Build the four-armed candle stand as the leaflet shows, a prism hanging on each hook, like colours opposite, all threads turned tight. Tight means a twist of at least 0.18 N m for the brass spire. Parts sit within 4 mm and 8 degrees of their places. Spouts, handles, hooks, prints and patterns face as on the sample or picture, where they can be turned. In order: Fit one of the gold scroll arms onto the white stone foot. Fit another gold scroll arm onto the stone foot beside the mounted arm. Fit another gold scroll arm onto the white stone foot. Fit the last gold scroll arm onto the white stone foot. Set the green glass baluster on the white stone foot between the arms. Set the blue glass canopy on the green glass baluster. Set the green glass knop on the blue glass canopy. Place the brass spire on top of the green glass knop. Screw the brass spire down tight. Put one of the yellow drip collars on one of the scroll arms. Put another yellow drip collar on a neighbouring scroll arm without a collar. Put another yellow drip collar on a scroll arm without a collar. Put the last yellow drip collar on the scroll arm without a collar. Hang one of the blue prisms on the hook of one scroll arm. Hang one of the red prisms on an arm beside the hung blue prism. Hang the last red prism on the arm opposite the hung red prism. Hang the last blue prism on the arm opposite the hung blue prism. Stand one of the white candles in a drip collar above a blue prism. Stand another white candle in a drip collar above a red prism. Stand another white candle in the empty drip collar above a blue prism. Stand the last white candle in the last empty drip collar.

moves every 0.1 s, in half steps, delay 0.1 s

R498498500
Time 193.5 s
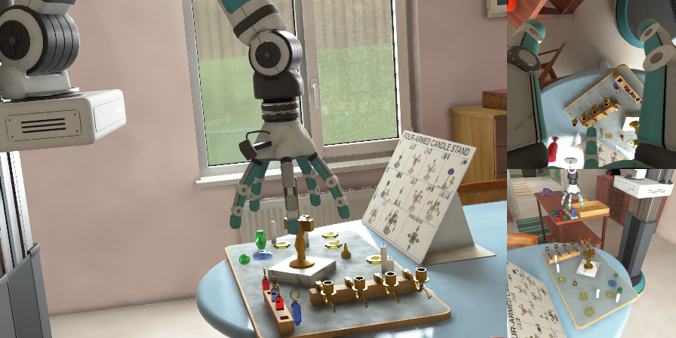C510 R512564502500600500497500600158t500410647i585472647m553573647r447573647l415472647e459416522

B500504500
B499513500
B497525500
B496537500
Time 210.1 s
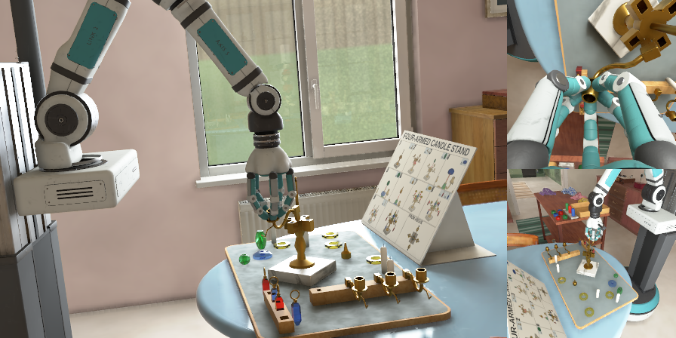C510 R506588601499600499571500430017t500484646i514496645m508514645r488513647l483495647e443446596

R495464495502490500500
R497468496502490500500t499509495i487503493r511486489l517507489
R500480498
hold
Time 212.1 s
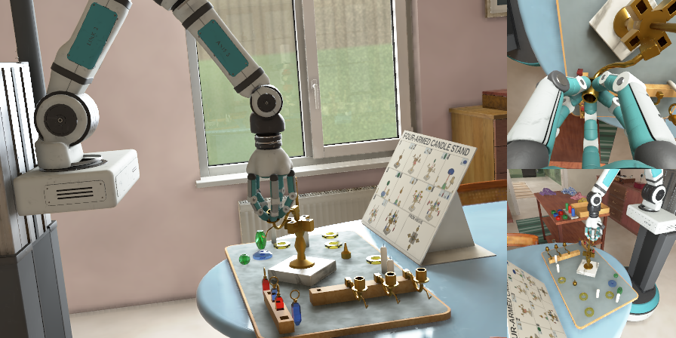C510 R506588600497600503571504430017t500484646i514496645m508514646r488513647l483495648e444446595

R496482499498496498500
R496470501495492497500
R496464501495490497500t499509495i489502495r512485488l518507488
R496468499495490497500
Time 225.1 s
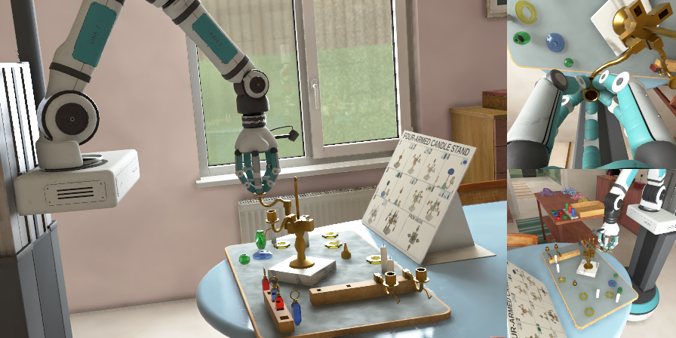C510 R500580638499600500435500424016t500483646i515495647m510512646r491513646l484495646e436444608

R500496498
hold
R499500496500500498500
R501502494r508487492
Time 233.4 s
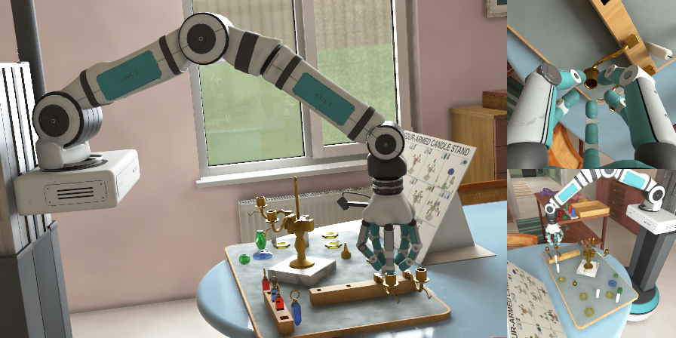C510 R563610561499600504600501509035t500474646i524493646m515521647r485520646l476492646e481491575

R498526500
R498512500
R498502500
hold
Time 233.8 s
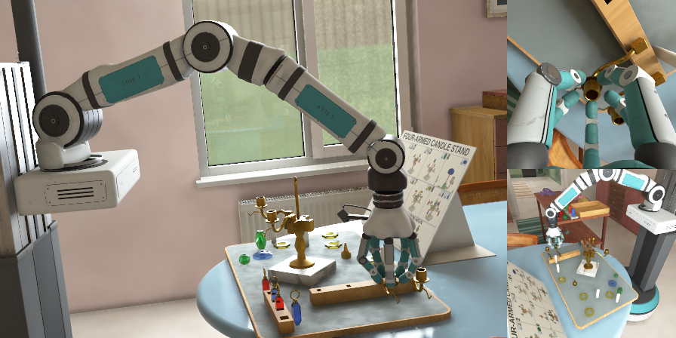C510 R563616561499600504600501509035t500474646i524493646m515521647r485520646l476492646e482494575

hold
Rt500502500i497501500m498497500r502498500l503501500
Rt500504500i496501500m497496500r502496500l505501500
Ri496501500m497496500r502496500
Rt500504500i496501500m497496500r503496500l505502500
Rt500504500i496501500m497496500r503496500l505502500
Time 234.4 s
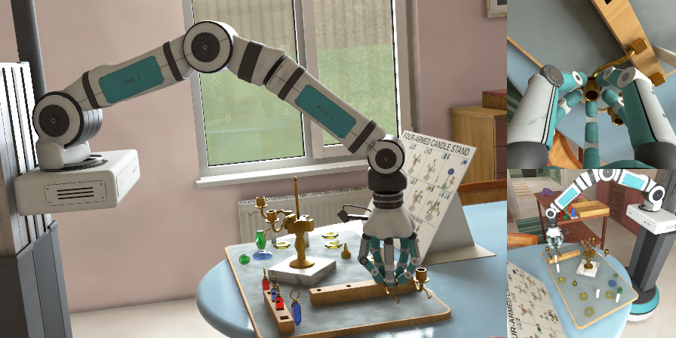C510 R563616561499600504600501509027t500478646i520494646m513517647r487517646l480493647e482494575

Rt500504501i496501500m497496500r503496500l505502500
Rt500504501i496501500m497495500r503496500l505502500
Rt500505500i498501500m499499500r501500500l501500500
Rt500503498i496501497m497496497r503496497l505501497
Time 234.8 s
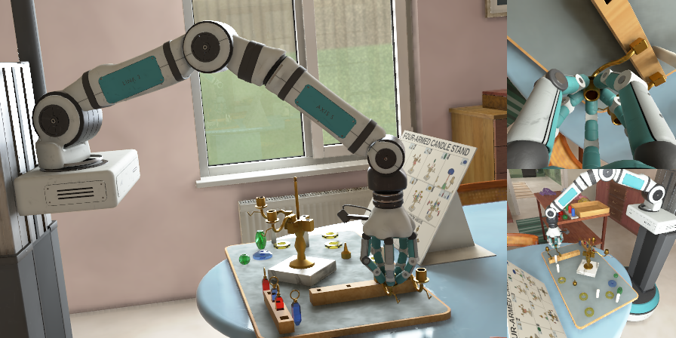C510 R563616561499600504600501509019t500482647i517494647m510514648r490514647l483495648e482494575

Rt500506496i490503495m493491494r506491494l511503494
Rt500509493i485505491m490486490r509486490l516505490
Rt500510494r509487491
R498486500
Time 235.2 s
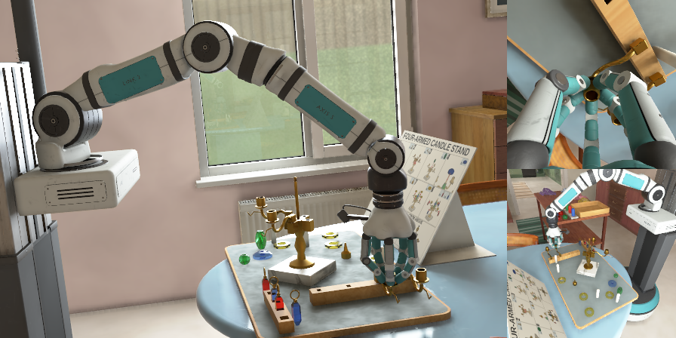C510 R563617561499600504600501509017t500483646i516495646m510513646r491513646l485495646e483494575

R498468500r509488492
R496450503500498498500
R494440511500492498500
R486436529500484498500
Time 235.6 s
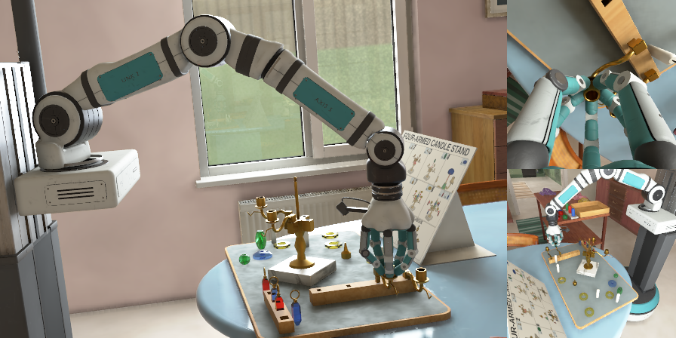C510 R563611561500600504600500509017t500483646i516495646m510513646r491513646l485495646e481490576

R478436550500474498500
R470438568498466500500
R465442574498462500500
R464444579498462500500
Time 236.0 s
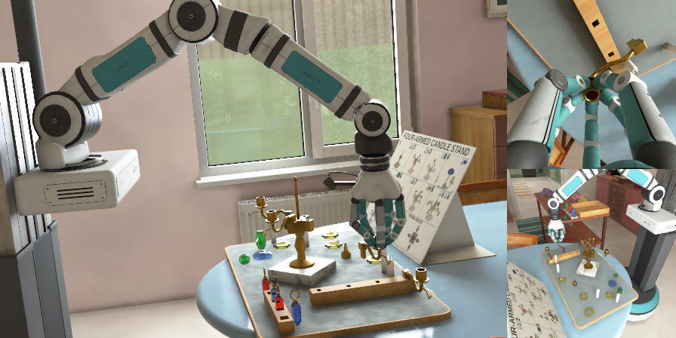C510 R558596574500600503595499531017t500483646i516495646m510513646r491513646l485495646e473474584

R462442579500464500500
R462440579500464500500
R462442579498464500500
R463454575498466500500
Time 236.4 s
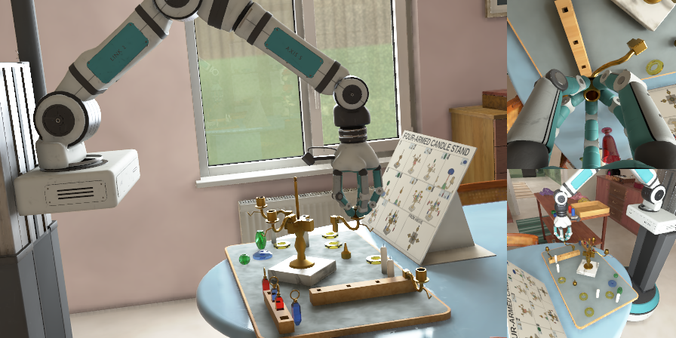C510 R551585589500600502585499553017t500483646i516495646m510513646r491513646l485495646e467465590

R466468566500468500500
R472486551500472500500
R479506534500478500500
R489512518500486502500
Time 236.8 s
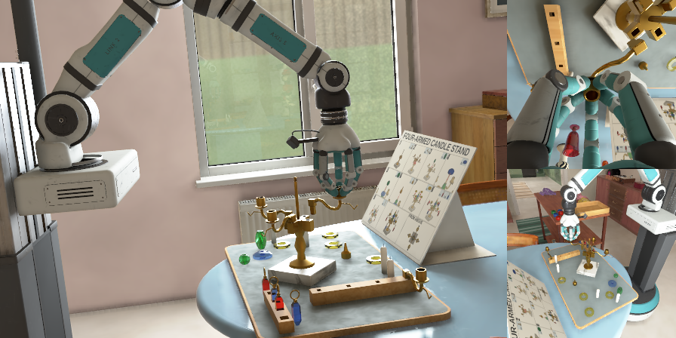C510 R544579605500600500568500574017t500483646i516495646m510513646r491513646l485495646e460458598

hold
hold
hold
hold
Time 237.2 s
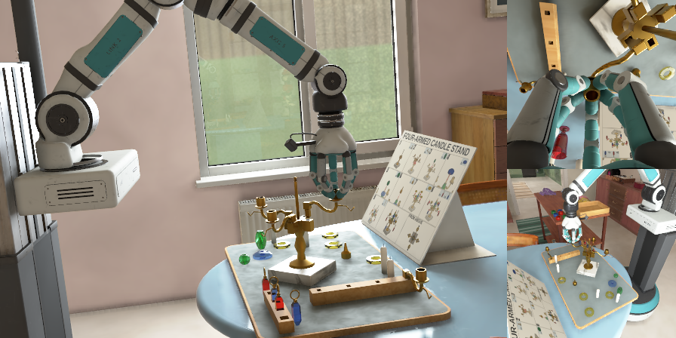C510 R543580607500600500565500576017t500483646i516495646m510513646r491513646l485495646e460459598

hold
hold
R497498496i485504491r508489493l514505492
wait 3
R497502496
R497504496
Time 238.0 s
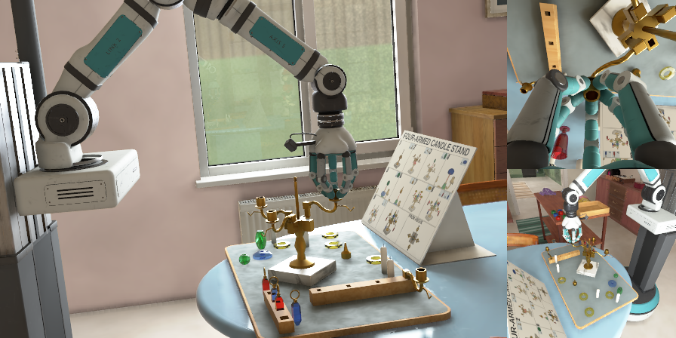C510 R543581606500600500565500576017t500483646i516495646m510513646r491513646l485495646e461459598

hold
R498500498
hold
hold
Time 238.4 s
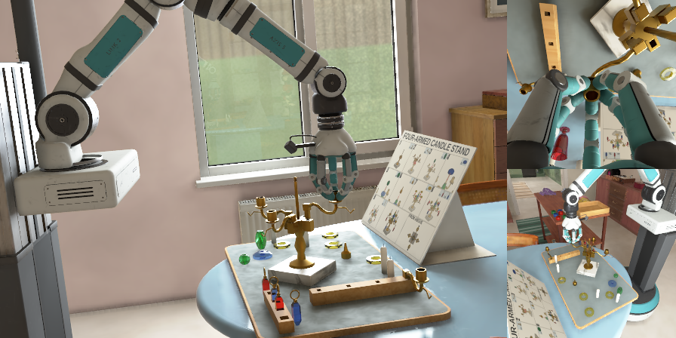C510 R543581606500600500565500576017t500483646i516495646m510513646r491513646l485495646e461459598

R498498498
R498500500
R498502500
R498504498
R497508496
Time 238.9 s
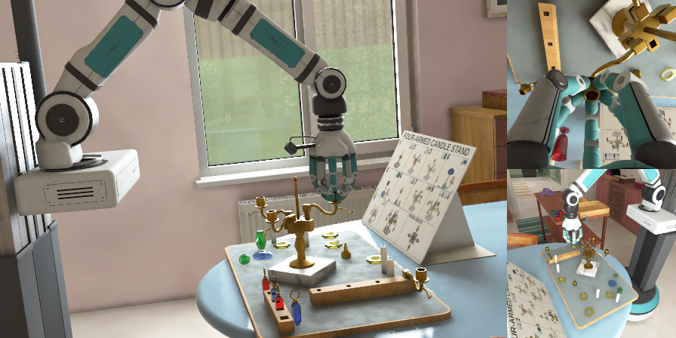C510 R543582607500600500565500576017t500483646i516495646m510513646r491513646l485495646e461459598

R499512496
R500516498
R500514498500500498500
R498514498
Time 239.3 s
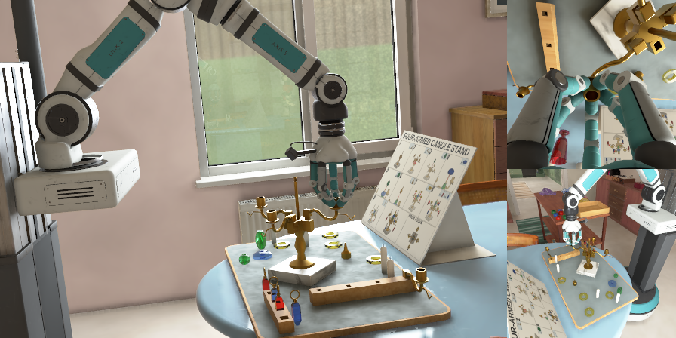C510 R543586606500600500565500576017t500483646i516495646m510513646r491513646l485495646e463461598

R498512498
hold
hold
R498500498
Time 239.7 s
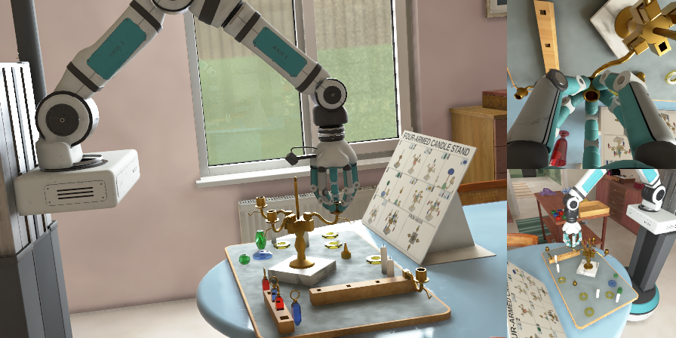C510 R543588606500600500565500576017t500483646i516495646m509513646r490513646l484495646e463462598

hold
Rt500507497i489503495m493490494r506491495l511504494
Rt500502499i496501498m498497498r502497498l504501498
Rt500499500i501500500m500501500r500501500l500500499
Rm501501500l500500499
Ri501500500l500500499
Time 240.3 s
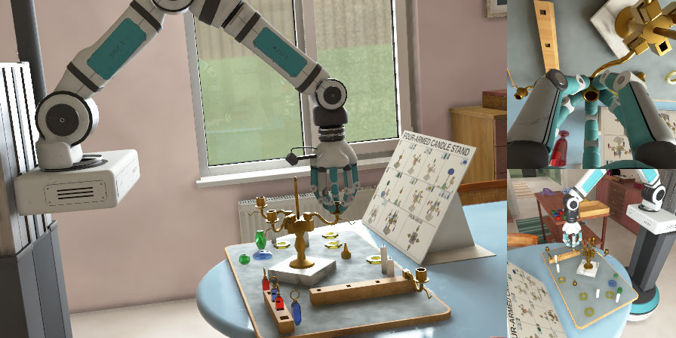C510 R544588606500600500565500576020t500482646i517494646m510515647r489514647l482495647e464462598

Rt500499500i501500500m501500500r500500499
Rt500497500i503499500m502502500r499502500l498499500
Rt500496500i504499500m502503500r498504500l497499500
Rt500498500i503499500r498503500l497499500
hold
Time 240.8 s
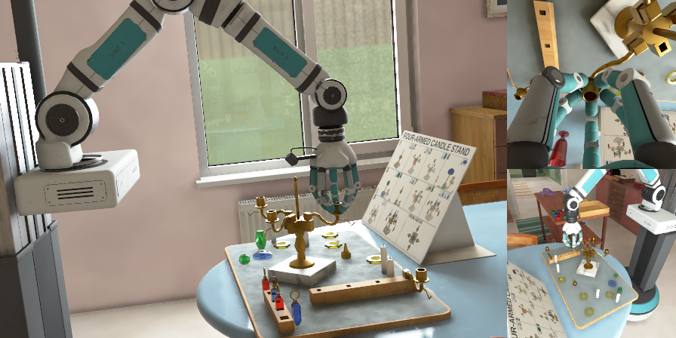C510 R543588606500600500565500576027t500478646i520493646m512517647r488517646l480494646e464462599

Ri501500500m502502500r499501500l498499500
Rt500499500i501500500r499501500
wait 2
Ri501500500
R498494498t500497500i503499500m501502500r499502500l498499500
R498474498
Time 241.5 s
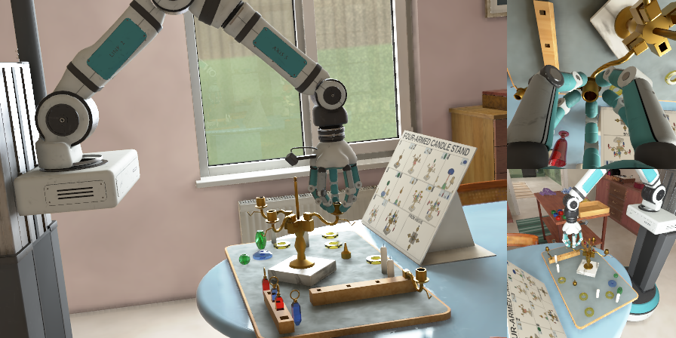C510 R543588606500600500565500576031t500477646i522493646m514519647r486519646l477493646e463462598

R499456496r499502500
R508456485500506500500
R518468471502514500500
R531490454502520502500
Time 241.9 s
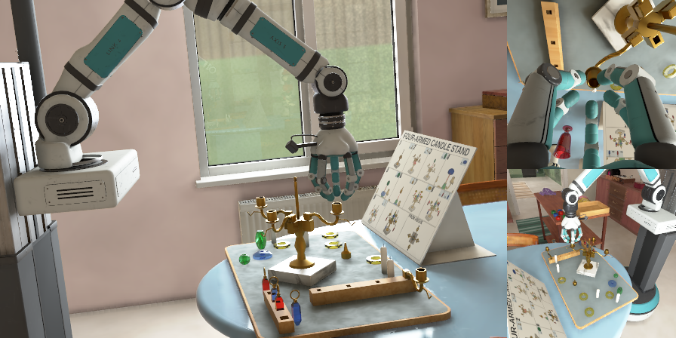C510 R545580604500600500567500574035t500474646i524492646m515520647r485521646l476492646e461459598

R541508443502524502500
R550530433502528500500
R555546428500532500500
R558556430500534500500
